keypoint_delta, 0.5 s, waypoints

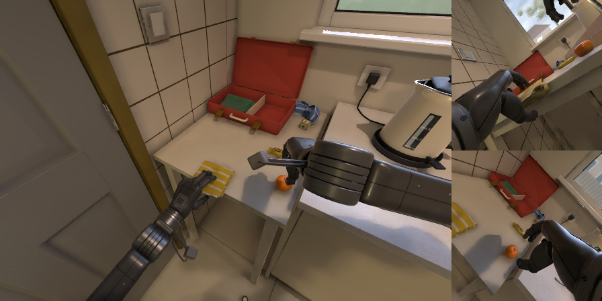R 152 354 310, 4 97 24, 17 -24 96, 49, tips 15 15 124, 24 79 125, 6 79 125, -10 40 66, -21 39 60. L -66 501 363, 44 55 71, -29 84 -46, 61, tips 15 -9 124, 24 -84 125, 7 -85 125, -10 -40 66, -21 -40 59. Base. Head 13 38. Camera 1337, -1 68 73, 100 2 0

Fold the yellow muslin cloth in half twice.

R500500500499501496501499504t500500500i500499500m500499500r500500500l500500500 L507498512505488510499493500t500494500i500502500m500501500r500500499l500500500 E500501
